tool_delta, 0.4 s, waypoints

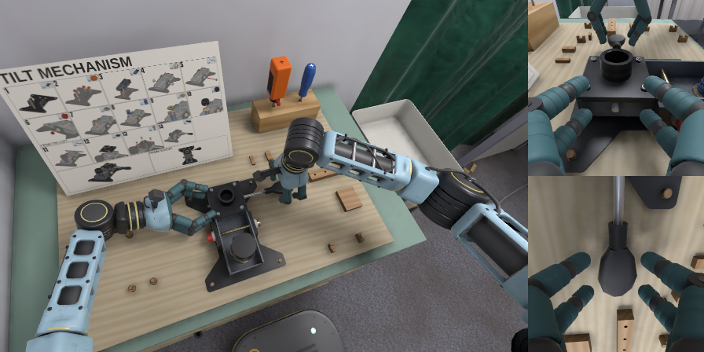R 121 638 323, 1 100 8, -35 -7 94, 45, tips 19 -31 130, 19 31 131, -19 31 131, -19 -31 131. L -73 627 257, 91 28 32, 33 0 -94, 50, tips 19 33 131, 19 -33 131, -19 -33 131, -19 33 131. Base. Camera 692, 9 87 48, 99 -11 0

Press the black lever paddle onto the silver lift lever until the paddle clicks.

R493502506512511500501t500500500i500500500m500500500r500500500 L500500500500500500501t500500500i500500500m500499500r500500500 B500500500
